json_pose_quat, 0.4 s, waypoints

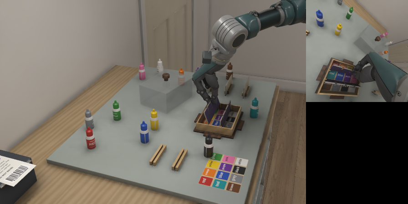R 457 -227 77, -28 0 -96, 93 -25 -27, 0, tips 13 39 124, 23 49 125, 6 54 125, -10 43 55, -22 42 51. Base. Camera 222 691 596, 37 -79 -48, -92 -40 -5
{"arm": {"position": [0.457, -0.227, 0.077], "rotation": [0.086, -0.784, -0.604, 0.112], "gripper": 0.000, "thumb": [0.013, 0.039, 0.124], "index": [0.023, 0.049, 0.125], "middle": [0.006, 0.054, 0.125], "ring": [-0.010, 0.043, 0.055], "little": [-0.022, 0.042, 0.051]}, "base": [0.000, 0.000, 0.000]}

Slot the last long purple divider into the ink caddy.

{"arm": {"position": [0.459, -0.228, 0.075], "rotation": [0.084, -0.784, -0.605, 0.109], "thumb": [0.020, 0.063, 0.114], "index": [0.021, 0.042, 0.121], "middle": [0.005, 0.046, 0.121], "little": [-0.022, 0.041, 0.051]}}
